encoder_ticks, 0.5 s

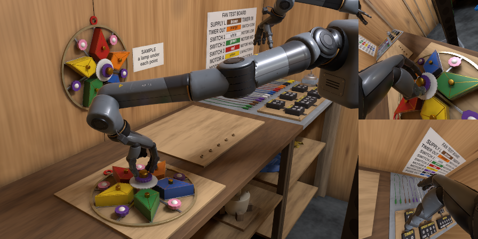R joints 97 38 -68 80 -112 83 -118, 604 53 343, 0 0 -100, 100 0 0, 96, tips 17 -13 122, 29 106 123, 6 107 125, -18 107 121. L joints -38 74 31 47 115 -104 -129, 94 728 88, 0 0 -100, -38 93 0, 31, tips 16 -23 123, 26 -71 125, 6 -70 124, -13 -40 66. Torso joints 673. Base. Camera -774 895 586, 89 -28 -36, -30 -95 0
3154,2484,1273,2956,778,2988,710,96,17,-13,122,29,106,123,6,107,125,-18,107,121,1618,2895,2406,2582,3356,863,582,31,16,-23,123,26,-71,125,6,-70,124,-13,-40,66,673,0,0,2048

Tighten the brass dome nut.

3155,2483,1273,2956,778,2989,710,96,17,-13,122,29,106,124,6,107,125,-18,107,121,1628,2892,2399,2574,3351,863,577,19,16,-26,123,25,-63,125,6,-62,124,-13,-40,66,673,0,0,2048
